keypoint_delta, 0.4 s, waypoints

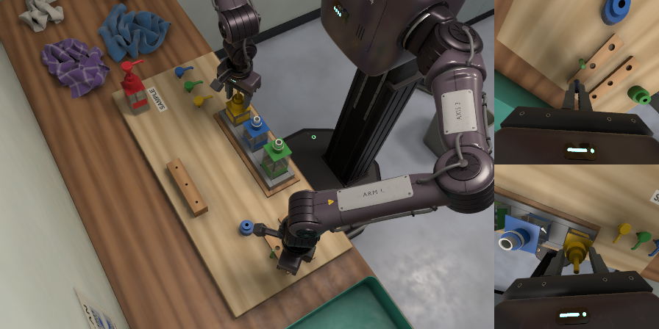R 9 1023 762, 0 100 0, -83 -1 56, 47. L 142 1087 322, 1 100 0, 37 0 93, 6. Base. Camera 1168, 3 88 48, 100 -3 0

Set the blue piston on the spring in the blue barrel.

R498452500 L498460510497499494501499506 B500500500
